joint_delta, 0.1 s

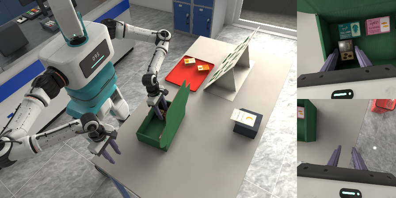R joints 95 75 -102 131 77 -78 58, 376 -298 922, 18 0 -98, 0 -100 0, 40. L joints 70 30 -94 110 54 -81 85, 433 87 813, 24 0 -97, 1 -100 0, 62. Torso joints 382. Base. Camera 814 -559 1818, -39 53 -75, 88 47 -12

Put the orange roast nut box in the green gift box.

R500501500501500500500500 L516504515516521480500500 B500500500
